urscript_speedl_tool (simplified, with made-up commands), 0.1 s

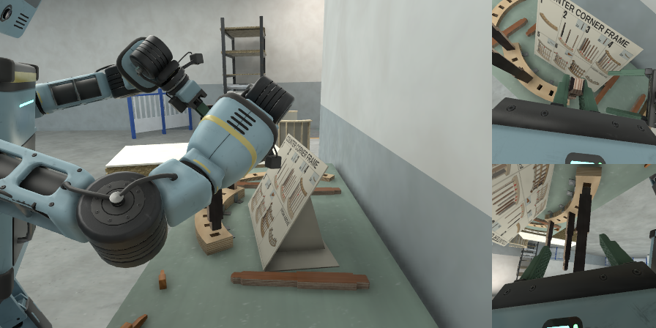R -24 186 717, -30 65 69, -76 27 -59, 88. L -86 115 810, 59 74 30, 45 0 -89, 18. Base. Camera 471, -1 27 96, 100 2 0

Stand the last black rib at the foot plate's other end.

right: speedl(in_tool([-0.012, 0.152, 0.131, 0.57, 0.14, -0.91]), a=5)
right: rq_move(23)
left: speedl(in_tool([-0.010, 0.000, 0.012, 0.00, 0.00, 0.00]), a=5)
left: rq_move(254)
set_base([0.000, 0.000, 0.00])
